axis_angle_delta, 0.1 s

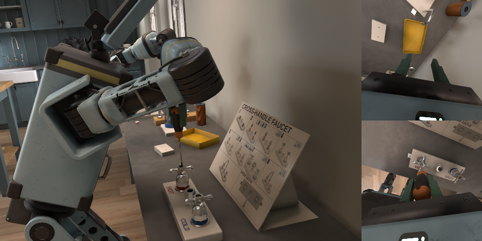R 322 -149 269, 0 0 -100, 51 -86 0, 33. L 467 350 315, 30 6 -95, 88 36 30, 50. Base. Camera 111 -1109 570, 21 93 -29, 97 -24 -7

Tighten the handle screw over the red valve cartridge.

right position: 0.0 0.1 0.0; rotation: 0.00 0.00 1.00 28.0; gripper: 0.0
left position: 0.0 0.0 0.0
